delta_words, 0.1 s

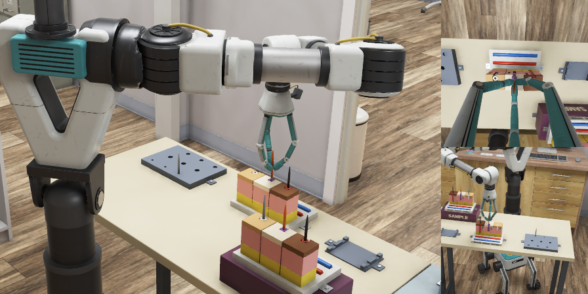R 151 763 1527, 0 100 0, 28 0 -96, 3, tips 0 -8 200, 6 4 200, -7 4 200. Base. Camera 902, 1 42 91, 100 -3 0

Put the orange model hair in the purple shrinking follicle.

R down 2 tipaway 1 tipleft 1 close 3t500502499i495497498m504498498 B500500500
